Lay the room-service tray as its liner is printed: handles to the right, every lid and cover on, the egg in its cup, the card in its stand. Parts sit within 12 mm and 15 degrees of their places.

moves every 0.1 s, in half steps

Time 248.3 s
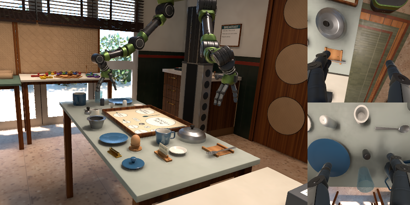C513 R412580692500600500420500440126t500425646i512574647m488574647e463493731 L591561545500600500580500560126t500575645i512426647m488426647e580499621

R502498504t500501500i500499500m500499500 L500498504t500499500i500501500m500501500
R498496500498500502500t500509500i500491500m500491500 L500498504498500500500t500491500i500509500m500509500
R492490497496500504500t500512500i500488500m500488500 L500496504494500500500t500488500i500512500m500512500
R479480490493502509500t500511500i500489500m500489500 L500496504488500499500t500489500i500511500m500511500
R467470483489504515500t500510499i500490499m500490499 L500496506480498500500t500489500i500511500m500511500
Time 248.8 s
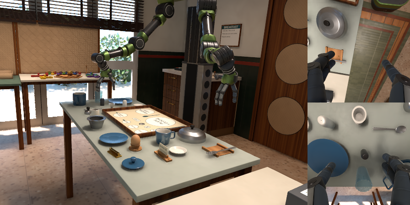C513 R411579691498600499420498440112t500435646i512564647m488564647e463494731 L591561545500600498580501560113t500566646i512436647m488436647e580500623

R450456478486508521500t500511500i500489500m500489500 L500492506472494498500t500489500i500511500m500511500
R438446477482512527500t500511500i500489500m500489500 L499488508464488501500t500490501i500507501m500507501
R433438485480520530500t500512500i500488500m500488500 L499480508460484501500t500498500i500502500m500502500
R436438497480526530500t500511500i500489500m500489500 L497478508460480503500t500494500i500505500m500505500
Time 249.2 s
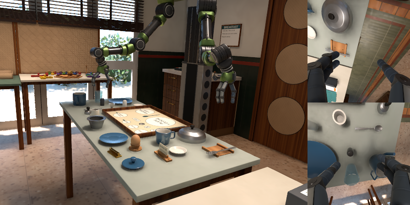C513 R400570687482598489418479447084t500448646i512550647m488550647e464496734 L591559545501597477577514563091t500554646i512446647m488446647e580507634

R441440511480532526500t500511500i500489500m500489500 L495476508462476507500t500479499i500517500m500517500
R447444520482534523500t500511500i500488500m500488500 L493476509465472511500t500496500i500503500m500503500
R454448530483536519500t500512500i500488500m500488500 L491476509467470515500t500505499i500497499m500497499
R461454537485538517500t500501500i500499500m500499500 L491476509469470518500i500492499m500492499
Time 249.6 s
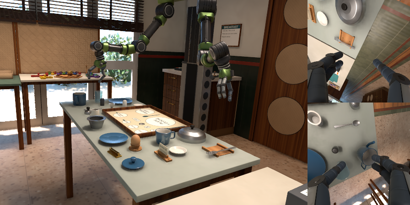C513 R389560689465592484413462468058t500462646i512537647m488537647e466500739 L589555546501590456564533569076t500546646i512453647m488453647e581513644

R465458543485540513500t500511498i500492499m500492499 L489476507473470520500t500507499
R470462549487542511500t500504500i500496500m500496500 L489478507476468524500
R474464552487542509500t500512498i500491499m500491499 L489480507480468526500
R480470554487542507500t500523493i500481496m500481496 L489482507482468527500
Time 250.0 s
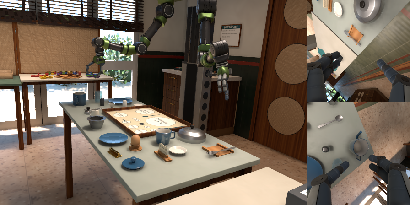C513 R383553697455588487411454494044t500469645i512531647m488531647e468504745 L587551546500582443545551573088t500553645i512448646m488448646e582515650

R484472555486542505500t500507499i500494499m500494499 L487484507486468529500
R490474557488542503500t500493502i500504501m500504501 L487484507490468531500
R493476561488542501500t500486504 L487486507495468533500
R497478560488542499500 L487486507497468532500
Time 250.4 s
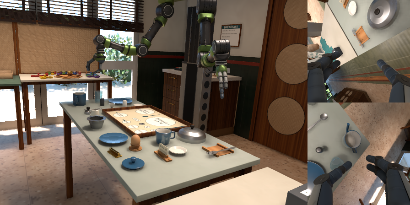C513 R381548706450586492414453520038t500472645i512527646m488527646e471507750 L585549547497578437519562576088t500553645i512448646m488448646e582516652

R501480562488544497500 L486488505497468534500
R505482560488544497500i500501500m500501500 L486488505499468534500
R509484560488542495500 L488488505499468534500
R511486559488542495500 L488488505501468534500
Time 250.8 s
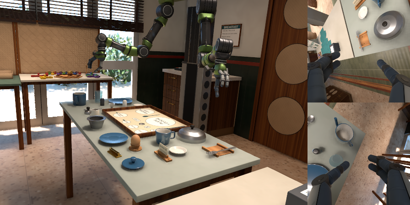C513 R381545717451587499422457546044t500469645i512530647m488530647e474509755 L582547548494576435490564576088t500553645i512448646m488448646e583516653

R515486559485542493500 L488488505501468534500
R517486559485542493500 L486488505503468534500
R520486557485542491500 L486488505504468532500
R522486554487540491500 L486488505508468531500
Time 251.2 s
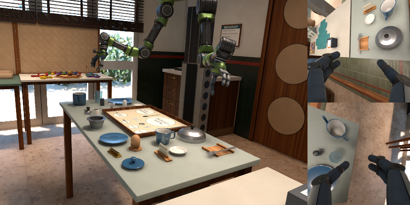C513 R384543727455589503436465568044t500469645i512530647m488530647e477512760 L579545548492575435462558572088t500553645i512448646m488448646e584517654

R526486552487540489500 L486488505512468529500
R528484550485540489500 L486490505514468529500
R532484550483540489500 L486490505516468527500
R534484548483540489500 L486488505516468527500
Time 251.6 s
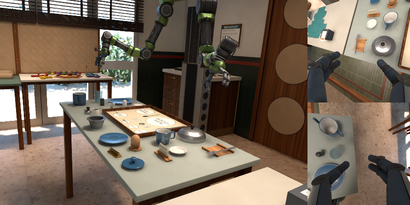C513 R389540736462593505453476585044t500469645i512530647m488530647e481514764 L577543549491579440439544566088t500553645i512448646m488448646e585516653

R538484545483540487500 L484488505518466525500
R539484543483540487500 L484488505520466523500
R539484541483538485500 L482488503522466520500
R541484537483536485500 L482488503524466520500
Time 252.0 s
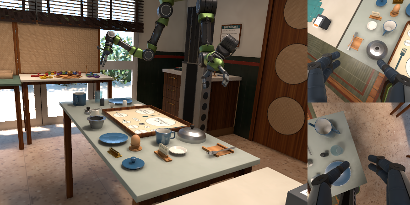C513 R396538744471596503474489596044t500469645i512530647m488530647e486516767 L574542550491585447421526556088t500553645i512448646m488448646e585516651

R537486531485532487500 L482486503525466518500
R534490523487526489500 L480486504525464516500
R525494516491520493500 L480486504527464512500
R517500513494514494500 L478486504529466510500
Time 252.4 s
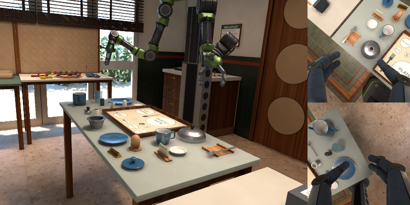C513 R402536748478598500490498599044t500469645i512530647m488530647e490517770 L570540550492591460409510540088t500553645i512448646m488448646e585514647

R509502507 L476484506531468506500
L476484506530468504500
L478484504528472502500
L482486503524476500500
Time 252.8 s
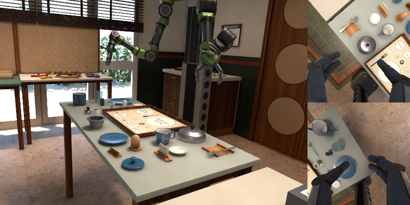C513 R403536749479598499493500600044t500469645i512530647m488530647e491518770 L566538551496597474403502524088t500553645i512448646m488448646e583512642

R502498504 L486490503518484499500
L490492505512490499500
L496494504508494499500
hold
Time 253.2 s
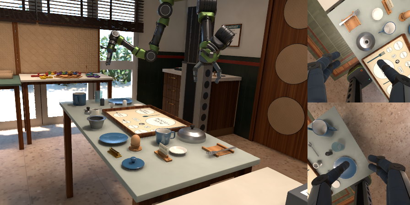C513 R403536749479598499493500600044t500469645i512530647m488530647e491518770 L564536551498599485401500515088t500553645i512448646m488448646e582510639

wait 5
R502498504 L502498504
hold
hold
hold
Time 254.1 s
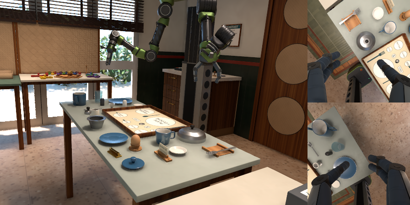C513 R403536749479598499493500600044t500469645i512530647m488530647e491518770 L564536552498599486401500514088t500553645i512448646m488448646e582510638

B501501500
B504506499
B510514496
B517524493
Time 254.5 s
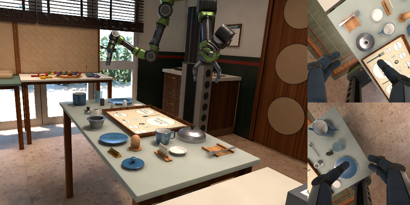C513 R403536747479598499494500600044t500469645i512530647m488530647e492518767 L563535549498599485401500514088t500553645i512448646m488448646e582510635

B523533491
B528541490
B533548488
B536552487
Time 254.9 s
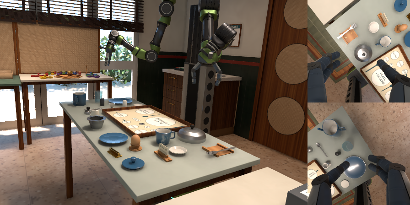C513 R404536731479598500497500600044t500469645i512530647m488530647e493518749 L558536529498599486401500517088t500553645i512448646m488448646e579510614

B538554486
B538554486
B538554486
B536551486
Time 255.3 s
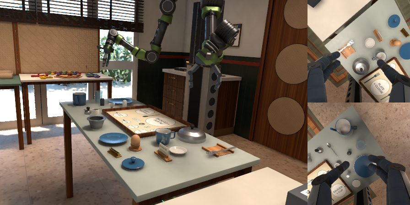C513 R404536707479598501501500600044t500469645i512530647m488530647e494518724 L549536497497599486402500522088t500553645i512448646m488448646e575510586

B533547487
B528540489
B523533492
B517525494
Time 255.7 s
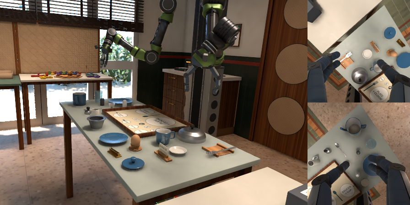C513 R404536691479598502504499600044t500469645i512530647m488530647e495518704 L542537477497599486403500525088t500553645i512448646m488448646e570510564

B511515496
B504506498
hold
hold
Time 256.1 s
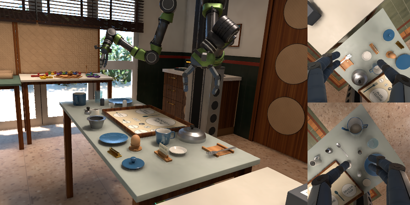C513 R404536690479598501505500600044t500469645i512530647m488530647e495518700 L541536475497599486403500525088t500553645i512448646m488448646e569510559

hold
hold
hold
hold
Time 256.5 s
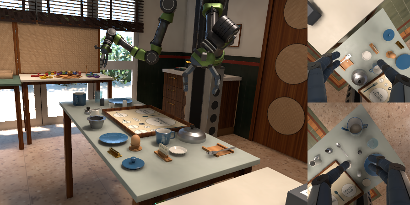C513 R404536689479598501505500600044t500469645i512530647m488530647e494518700 L541536475497599486403500525088t500553645i512448646m488448646e569510559

hold
hold
hold
hold
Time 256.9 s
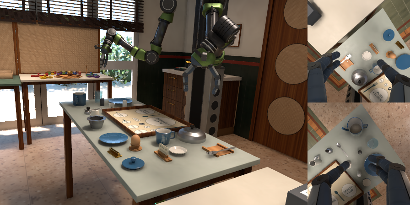C513 R404536690479598501505500600044t500469645i512530647m488530647e495518700 L541536475497599486403500525088t500553645i512448646m488448646e569510559

hold
hold
R500506500e498508500 L500506500e500508498
R502518502e498520500 L502518502e500520498
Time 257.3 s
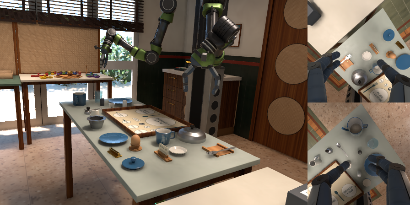C513 R404537689479598501505500600044t500469645i512530647m488530647e494518700 L541537475497599486403500525088t500553645i512448646m488448646e569510559

R502534502e498536500 L502534504e500536500
R502548504e500546500 L502548504e500546500
R502562502e504552500 L500560502e500552502
R500562502e504552500 L500560502e500552502
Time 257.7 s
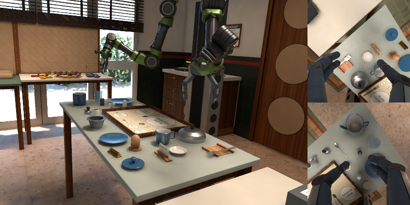C513 R404544690479598501505500600044t500469645i512530647m488530647e495525700 L541544475497599486403500525088t500553645i512448646m488448646e569518559

R502556502e502550500 L500554502e500550500
R502550502e500550500 L502548502e500550500
R502548502e498550500 L502548502e500550498
R502548502e498550500 L502548502e500550498
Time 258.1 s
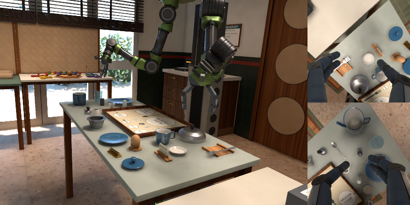C513 R404555689479598501505500600044t500469645i512530647m488530647e495534700 L541555475497599486403500525088t500553645i512448646m488448646e569527559

R500548502e498550500 L502548502e500550498
R500548502e498550500 L502546502e500550498
R500550502e498550500 L502548502e500550498
R502548502e498550500 L500546502e500550498
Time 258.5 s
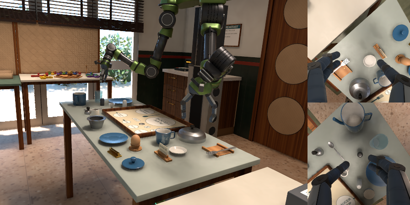C513 R404564689479598501505500600044t500469645i512530647m488530647e495543700 L541564475497599486403500525088t500553645i512448646m488448646e570536559

R502550502e500550500 L500548502e500550498
R502548502e498550500 L500548502e500550498
R502542502e496550500 L502542502e500548496
R500530502e492542501 L502528502e500540494
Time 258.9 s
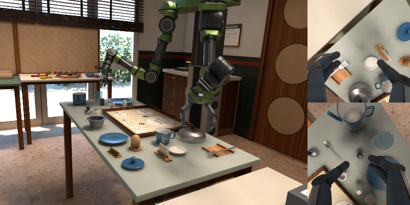C513 R404572689479598501505500600044t500469645i512530647m488530647e495552700 L541572475497599486403500525088t500553645i512448646m488448646e569545559

R500514502
hold
hold
hold
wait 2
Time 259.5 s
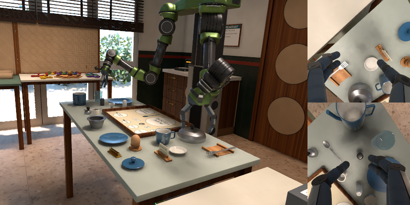C513 R404573690479598501505500600044t500469645i512530647m488530647e494555700 L541573475497599486403500525088t500553645i512448646m488448646e569548559

R500508502 L496504506
R500516504 L491510515
R500534504 L480520528502500500500
R500550504 L471528542506500500500
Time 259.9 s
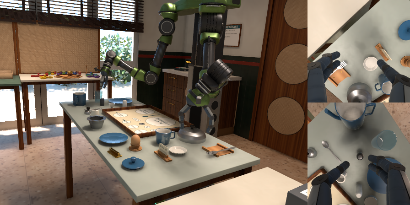C513 R404575690479598501505500600044t500469645i512530647m488530647e495556700 L540575476497599486403500525088t500553645i512448646m488448646e569549561

R500574504 L458540557510500497500
R500588504 L451552570514500497500
R500590502 L449564572516500497500
R502580502 L453572566516500497500
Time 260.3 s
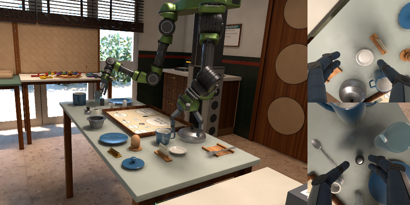C513 R404590690480598501505500600044t500469645i512530647m488530647e499557700 L532584488499600494403500525088t500553645i512448646m488448646e567552568

R502562502 L466570549512500497500
R502546502 L478560532
R502530502 L491546517504500500500
R502518500 L496530506
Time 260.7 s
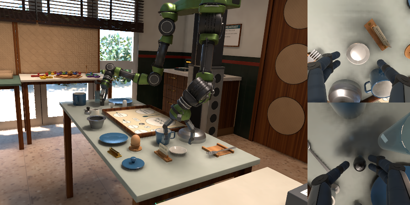C513 R404600690479598501505500600044t500469645i512530647m488530647e501557699 L527595495500600499403500525088t500553645i512448646m488448646e566553573

R502508500 L500516502
hold
hold
R500500502t500504500i500496500m500496500
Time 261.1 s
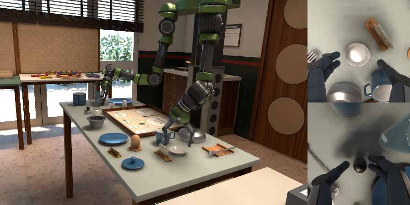C513 R404601690479598501505500600044t500469645i512530647m488530647e502557699 L526597495500600500403500525088t500553645i512448646m488448646e566554573

Rt500505500i500495500m500495500
Ri500495500m500495500
Rt500505500i500495500m500495500
Rt500505500i500495500m500495500
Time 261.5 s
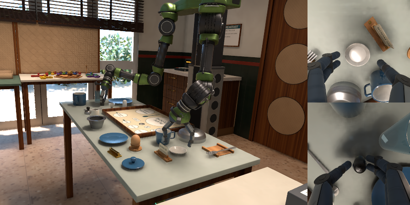C513 R404601690479598501505500600034t500474645i512525647m488525647e501557699 L526597495500600500403500525088t500553645i512448646m488448646e566554573

Rt500505500i500495500m500495500
Rt500505500i500495500m500495500
Rt500500501i500495500m500499500
Rt500499500i500495500
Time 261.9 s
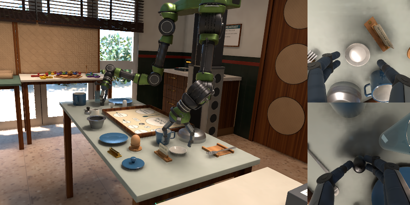C513 R404601690479598501505500600026t500478646i512520647m488522647e501557699 L526597495500600500403500525088t500553645i512448646m488448646e566554573

Rt500502499i500499499m500498499
Rt500506498i500498499m500496499
Rt500507498m500495499
Ri500497499
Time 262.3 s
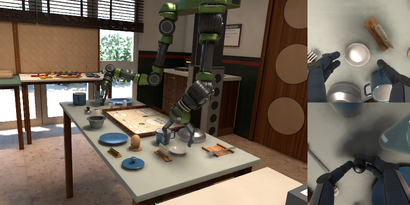C513 R404601690479598501505500600025t500479645i512519647m488522647e501557699 L526597495500600500403500525088t500553645i512448646m488448646e566554573

hold
hold
R502490502
R504478500i500496499
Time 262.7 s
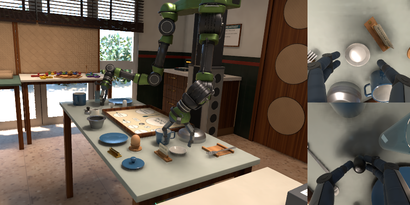C513 R404600690479598501505500600025t500479645i512519646m488522647e501557699 L526597495500600500403500525088t500553645i512448646m488448646e566554573

R508456495500498500500
R515440485500494500500m500494498
R529430462500492500500t500506498
R547432438498490500500t500507498
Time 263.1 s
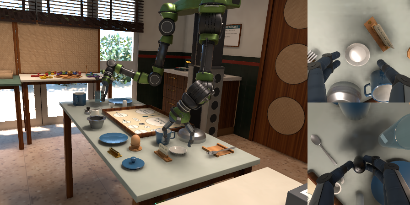C513 R407590686479598501502500600024t500479645i512519646m488521647e502557699 L526597495500600500403500525088t500553645i512448646m488448646e566554573

R566446417498488500500
R575464406500486500500
R580482399500484500500
R580492397500482500500
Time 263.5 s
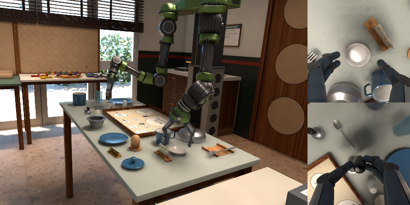C513 R420584669479598499493499600024t500479645i512519647m488522647e510558697 L526597495500600500403500525088t500553645i512448646m488448646e566554573

R580498397498480498500
R580498399498478498500
R580498399498476498500
R580500399498474500500
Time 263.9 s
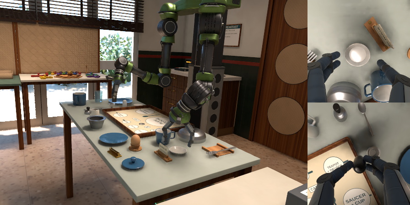C513 R434584650480598496480499598024t500479645i512519647m488522647e518559697 L526597495500600500403500525088t500553645i512448646m488448646e566554573

R580500397498474500500
R580500397498474500500
R580498397498474500500
R580498397498474498500
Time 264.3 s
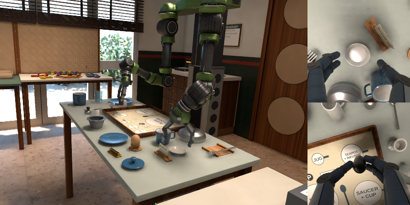C513 R448584632480598493464499593024t500479645i512519647m488522647e520559699 L526597495500600500403500525088t500553645i512448646m488448646e566554573

R580498397498474498500
R578500398498476498500
R578500398498478500500
R580500397498480500500
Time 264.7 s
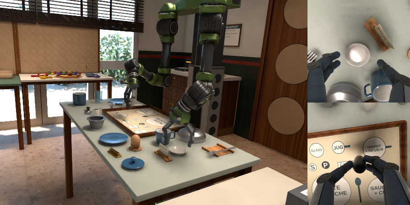C513 R463584613481598490451499587024t500479645i512519647m488522647e518559696 L526597495500600500403500525088t500553645i512448646m488448646e566554573

R580500397498482500500
R580504397500482498500
R577514402500484498500
R571524408498488498500
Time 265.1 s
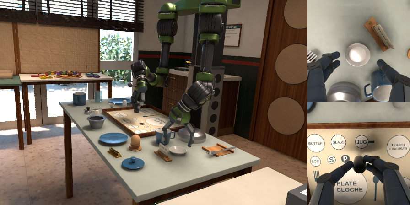C513 R477586595483598489442499582024t500479645i512519647m488522647e514558689 L526598495500600500403500525088t500553645i512448646m488448646e566554573

R557534427498490500500
R540540449 L500498504
R524536472498494500500
R511528489
